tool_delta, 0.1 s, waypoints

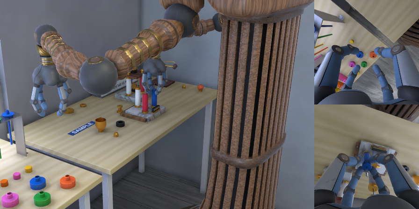R -1 749 2075, 1 100 -1, -88 0 -47, 30, tips 0 -24 178, 24 0 178, 0 25 178, -25 0 178. L -391 606 1456, 0 100 0, 63 0 77, 69, tips 0 45 179, 44 0 179, 0 -44 179, -44 0 179. Base. Camera 874, 1 37 93, 100 -2 0

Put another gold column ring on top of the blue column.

R497496464500499499514t500493500i507500500m500507501r493500501 L500500500500502500501t500501500i501500500m500499500r500500500 B499499500
